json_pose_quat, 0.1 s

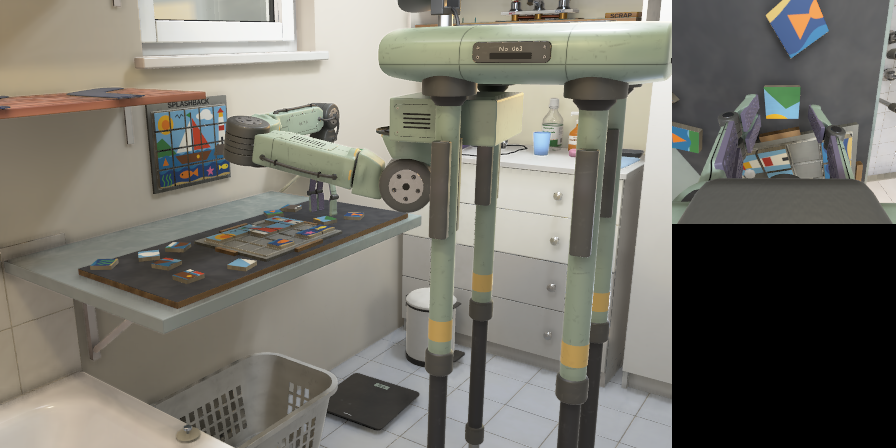R 587 -290 59, 0 0 -100, -92 39 0, 60. Base. Camera -276 1239 490, 46 -85 -26, -88 -47 -2
{"arm": {"position": [0.587, -0.290, 0.059], "rotation": [0.001, 0.552, -0.834, -0.002], "gripper": 0.060}, "base": [0.000, 0.000, 0.000]}

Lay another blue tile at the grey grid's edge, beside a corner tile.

{"arm": {"position": [0.588, -0.292, 0.056], "rotation": [0.000, 0.551, -0.834, 0.001]}}
